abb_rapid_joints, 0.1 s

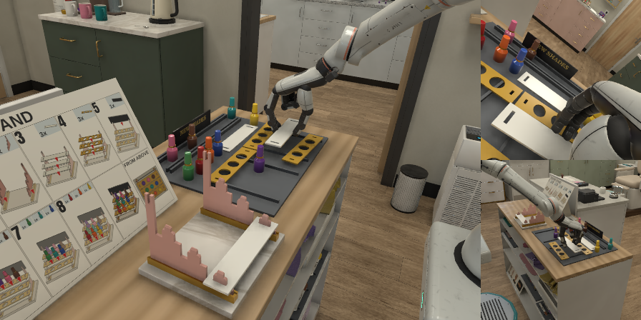R joints 39 19 105 39 37 -85, 602 -305 61, 4 0 -100, 100 0 4, 41, tips 21 35 176, 34 98 178, 9 98 177, -14 59 81, -31 59 73. Torso joints 450. Base. Camera 299 673 509, 36 -79 -49, -90 -44 4
MoveAbsJ [39.3,19.5,105.4,38.7,37.4,-85.3], vmax, fine, tool0;
g_MoveTo 41.2;
Set_thumb [21.3,35.2,176.4];
Set_index [33.9,97.6,177.9];
Set_middle [8.8,97.9,177.3];
Set_ring [-14.2,58.6,80.6];
Set_little [-30.7,58.5,73.0];
Set_torso [449.9];
Set_base [0.0,0.0,0.0];

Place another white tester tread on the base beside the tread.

MoveAbsJ [37.1,13.4,108.5,34.2,38.4,-79.2], vmax, fine, tool0;
g_MoveTo 26.6;
Set_thumb [23.5,60.1,170.2];
Set_index [32.5,85.0,175.0];
Set_middle [8.2,87.4,173.8];
Set_ring [-14.1,60.6,79.9];
Set_little [-30.6,59.4,72.2];
Set_base [-0.2,-0.1,0.0];
